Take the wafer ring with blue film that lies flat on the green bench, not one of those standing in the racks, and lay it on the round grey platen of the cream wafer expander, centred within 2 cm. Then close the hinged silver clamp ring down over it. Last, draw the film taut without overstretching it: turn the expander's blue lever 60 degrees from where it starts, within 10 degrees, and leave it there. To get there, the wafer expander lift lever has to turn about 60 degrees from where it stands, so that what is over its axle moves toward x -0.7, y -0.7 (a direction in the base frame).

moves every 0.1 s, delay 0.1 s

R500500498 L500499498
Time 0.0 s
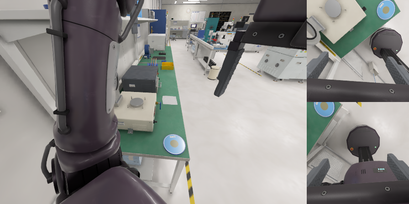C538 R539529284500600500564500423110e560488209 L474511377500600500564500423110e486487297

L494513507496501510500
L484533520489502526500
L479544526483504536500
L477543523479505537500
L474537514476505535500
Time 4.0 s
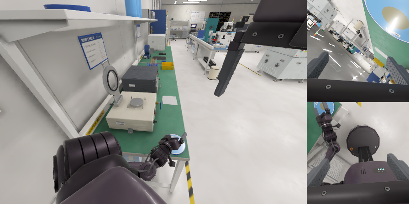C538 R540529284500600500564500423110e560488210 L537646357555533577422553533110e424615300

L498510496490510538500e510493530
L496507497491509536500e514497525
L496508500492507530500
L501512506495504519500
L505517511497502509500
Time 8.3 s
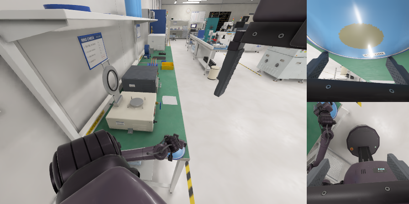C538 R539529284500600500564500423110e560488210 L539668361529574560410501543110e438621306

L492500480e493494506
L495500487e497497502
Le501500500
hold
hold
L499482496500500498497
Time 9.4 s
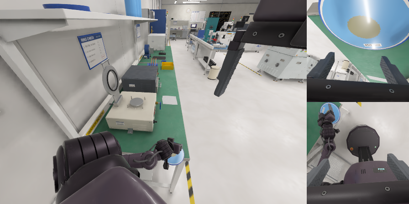C538 R539528284500600500564500423110e560488210 L531658347545568558411527537080e417612293

L479496473494494472500
L480496474494494472487
L479496474494494472500
L479496474494493472489
L481501477494493472500
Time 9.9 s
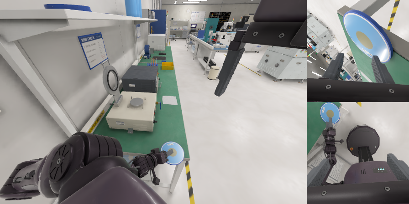C538 R540529284500600500564500423110e560488210 L519656332569544558435573521047e403595278

L485507482495494473493
L491515488495494473500
L495522493494494472494
L497525497494494472500
L498525497494494474500
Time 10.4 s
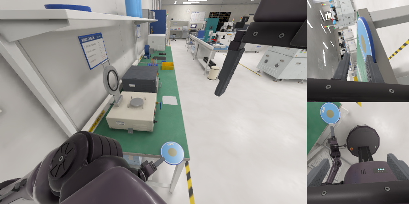C538 R540528284500600500564500423110e561488210 L514662326576515563475597506029e406599268

L500515497496496484500
L500504498499499495500
hold
hold
L505499503500500500496
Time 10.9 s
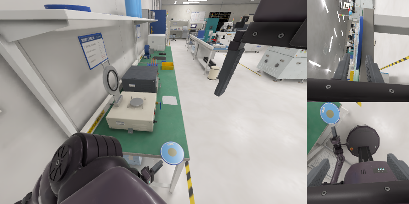C538 R540529284500600500564500423110e560488210 L513670326575500567500600500029e415608261

L509499507500500500493
L511499508
L510499507
L505500504
hold
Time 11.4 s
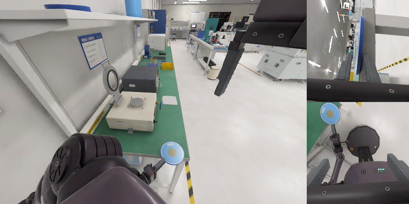C538 R540529284500600500564500423110e560488210 L517669329575500567500600500022e417611263

hold
L500499498501500500478
hold
L500499499500500500500
L500499499
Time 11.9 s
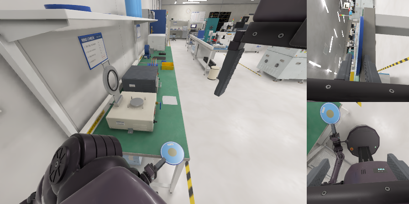C538 R540528284500600500564500423110e560488210 L517670330575500567500600501021e417611263

hold
hold
hold
hold
L501488500500498500500
L504476504500495500500
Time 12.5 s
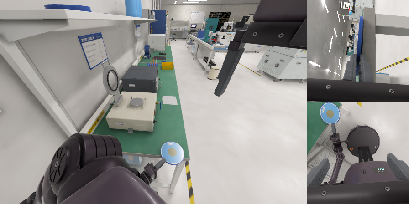C538 R540529284500600500564500423110e560488210 L518668330574500568500600500006e417610263

L511470516500488500500
L518469527500481500500
L522470535501481500500e535523484
L522475539501485500500
L521483543500490500500
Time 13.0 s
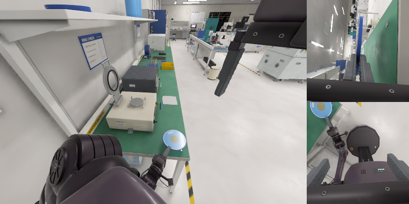C538 R540529284500600500564500423110e560488211 L527653346552500585499600501006e429619257

L520490545500493500500
L519495546500493500500
L518498546500491500500
L517499546500488500500
L516499547500485500500
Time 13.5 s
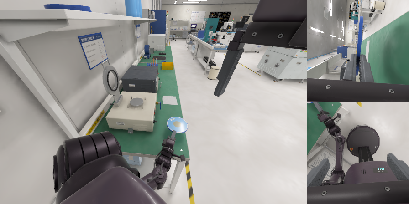C538 R539529284500600500564500423110e560488210 L537650369539500592499600501006e445628265

L513496548500481500500
L509492548500477500500
L504486545499474500500
L498482540499472500500e573485537
L491476535500471500500e567476544
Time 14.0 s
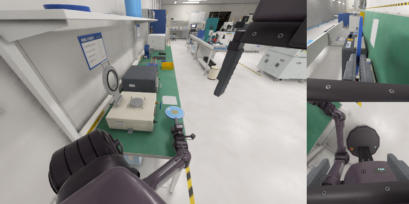C538 R539529284500600500564500423110e559488210 L541646396498500600500600500006e481632278

L485470532500471500500e565466545
L481468527500472500500e560458543
L477467523500473500500e555448543
L480472515500480500500e541453535
L487479508500487500500e525462525
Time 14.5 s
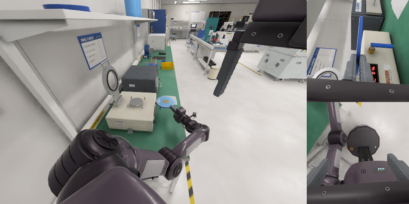C538 R539529283500600500564500423110e559488209 L531630412447500585500600500006e517608304

L487485505500490500500e517467522
L487485505500491500500e514465526
L486485505500491500500e510462530
L486483505500491500500e507462529
L486479506500490499500e505466521
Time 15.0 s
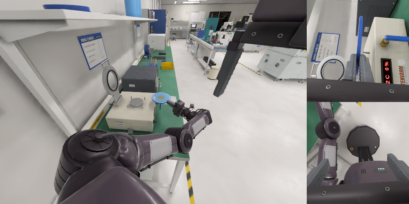C538 R539529283500600500564500423110e559488209 L526623416434500575499600499006e523594314

L481476506500488499500e504473513
L477476505500486500500e503478510
L472472506500484501500
L466466507500482501500
L462462507501481500500
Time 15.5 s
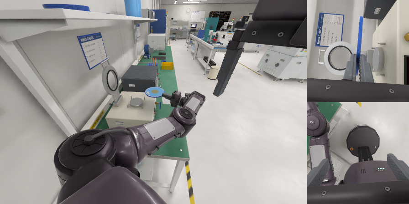C538 R539528283500600500564500423110e559488209 L512607421414500552500600499006e523575325

L461462505501481500500
L464465503500483500500
L468468502500486500500
L471471501500488501500
L473473500500489501500
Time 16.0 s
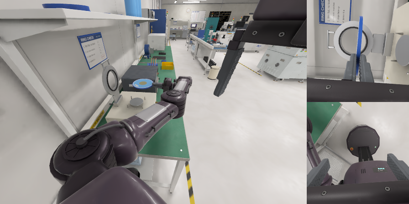C538 R539528283500600500564500423110e559488209 L496591424403501525500600499006e518566333

L474475500500490500500
L474476500501490500500e486493510
L481482499501493501500
hold
hold
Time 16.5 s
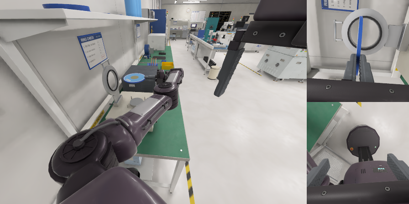C538 R539528283500600500564500423110e560488209 L484580425400500509500600500006e512560339

hold
hold
hold
L498498497
L497498495
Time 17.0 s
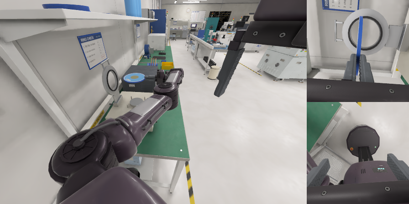C538 R539528283500600500564500423110e559488209 L484580425400500509500600499006e511560339

hold
hold
hold
hold
hold
R499503498e502504504 L499501497e497505502
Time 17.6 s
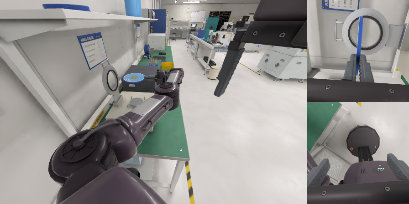C538 R539528283500600500564500423110e559488209 L484580425400500509500600500006e512560338

R500508498e502510503 L499507497e497510502
R500514498e502516503 L500513497500500500500e497517502
R500519498e501520503 L500518497e497521502
R500523498e499521504 L499522497e496524503
R500524498e499521504 L499523497e496524503
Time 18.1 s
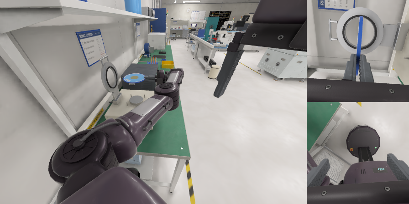C538 R539529283500600500564500423110e559488209 L484581424400500509500600499006e512560339

R499523498e499521504 L499522497e496524502
R499521498e501521504 L499519497e497523502
R500519498e503521503 L499517497e497521502
R500519498e502521503 L499517497e497521502
R500520498e501521503 L499519497e497522502
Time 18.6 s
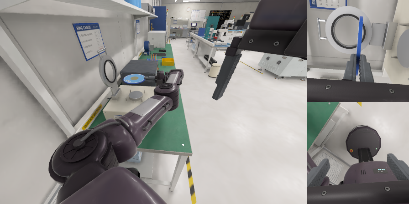C538 R539530283500600500564500423110e558487209 L484582424400500509500600499006e512560339

R500519498e502521503 L499518498e497522502
R500519498e502521503 L499518498e497522502
R500519498e502521502 L499517497e497521502
R500519498e502522502 L499517497e497521502
R500520498e502522503 L499518497e497522502
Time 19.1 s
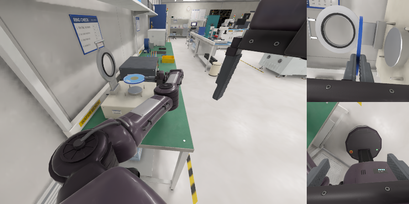C538 R539530283500600500564500423110e558486209 L484582425400500509500600499006e512560339

R500521498e501522503 L499520497e497523502
R500520498e502522503 L500520497e497523502
R499519498e502522503 L500519498e497522502
R499520498e501521503 L499518498e498522502
R500518498e502521502 L499516497e498521501
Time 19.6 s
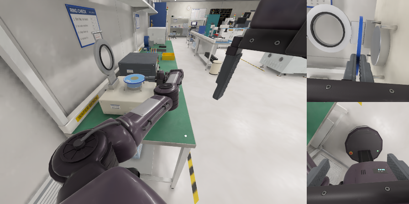C538 R539530283500600500564500423110e559487209 L484582425400500509500600499006e512560339

R500513498e505522501 L499512497e498518501
R500507498e505515502 L499506497e498512502
Le498505502
hold
hold
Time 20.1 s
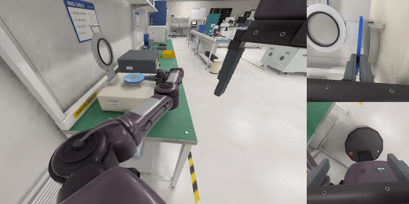C538 R539529283500600500564500423110e559488209 L484580425400500509500600499006e512560339

hold
hold
L499499498
L498501499
L497502499
L497503499
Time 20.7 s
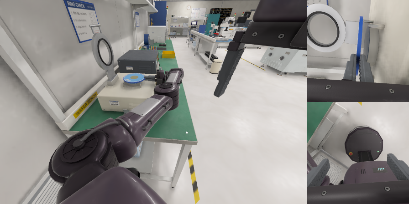C538 R539529283500600500564500423110e559488209 L483581425400500509500600499006e512561339

L498504498
L499504497
L499503497
L500503497
L499504498
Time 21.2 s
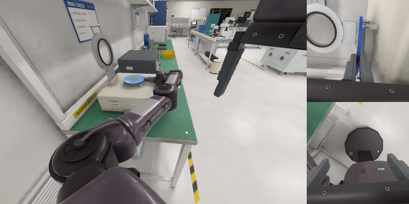C538 R539529283500600500564500423110e559488209 L483584425400500509500600499006e511562339

L499504498
L499503497
L499502497
L499498497
hold
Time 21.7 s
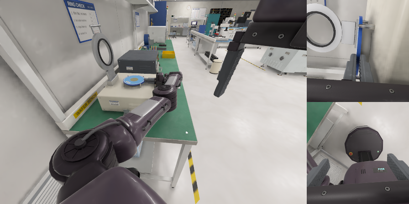C538 R539529283500600500564500423110e559488209 L483585425400499509499600500006e511563340

hold
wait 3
L499499498500500500510
L499499498500500500509
hold
hold
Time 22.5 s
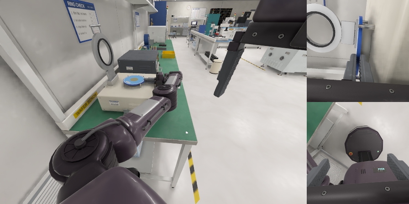C538 R539529283500600500564500423110e559488209 L483585425400500509500600500006e511563340

hold
hold
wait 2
L509498496
L517493495e499502501
L513476496e505493497
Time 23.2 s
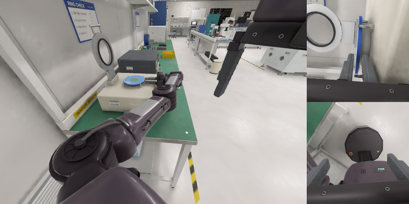C538 R539529283500600500564500423110e560488209 L487584425400500509500600499015e511563339

L505458497
L492452497500502500500
L480454497500504500503
L471457498500506500500
L466460499500507500505
